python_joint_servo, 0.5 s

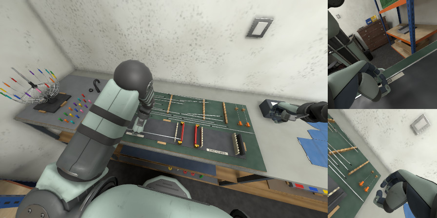R joints 171 55 5 109 38 -9 -50, 489 -400 219, 1 2 -100, 100 0 1, 3, tips 15 28 90, 15 51 92, 5 37 62, -9 34 56. L joints 122 -16 -8 100 -6 -61 -159, 377 243 46, 0 39 -92, 100 8 4, 0, tips 15 -32 90, 16 -44 92, 5 -37 58, -8 -35 51. Torso joints 661. Base. Head 12 52. Camera 127 14 627, 60 13 -79, 21 -98 0
right.servo_j([2.977, 0.965, 0.080, 1.909, 0.666, -0.150, -0.868])
right.gripper.move(0.003)
right.move_thumb(0.015, 0.028, 0.090)
right.move_index(0.015, 0.051, 0.092)
right.move_middle(0.005, 0.037, 0.062)
right.move_ring(-0.009, 0.034, 0.056)
left.servo_j([2.136, -0.286, -0.142, 1.745, -0.108, -1.070, -2.772])
left.gripper.move(0.000)
left.move_thumb(0.015, -0.032, 0.090)
left.move_index(0.016, -0.044, 0.092)
left.move_middle(0.005, -0.037, 0.058)
left.move_ring(-0.008, -0.035, 0.051)
torso.move(0.661)
base.move(0.000, 0.000, 0.000)
head.move(0.210, 0.905)

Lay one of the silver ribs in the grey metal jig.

right.servo_j([2.979, 0.965, 0.079, 1.910, 0.667, -0.151, -0.868])
right.move_middle(0.005, 0.037, 0.063)
left.servo_j([2.131, -0.286, -0.142, 1.744, -0.109, -1.066, -2.772])
left.gripper.move(0.004)
left.move_thumb(0.014, -0.026, 0.091)
left.move_index(0.015, -0.050, 0.092)
